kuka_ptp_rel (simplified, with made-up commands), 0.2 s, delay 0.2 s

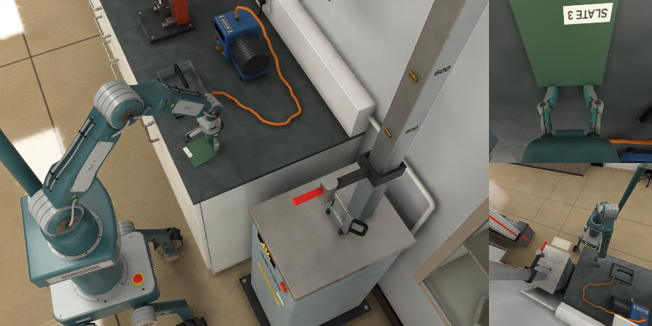R joints -22 41 97 0 41 5, 516 199 10, 0 -1 -100, -29 96 -1, 40. Base. Camera 334 -702 1439, 16 48 -86, 95 -32 0

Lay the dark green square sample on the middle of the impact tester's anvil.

PTP_REL {A1 -0.56, A2 -3.37, A3 6.78, A4 0.09, A5 -3.36, A6 3.90}
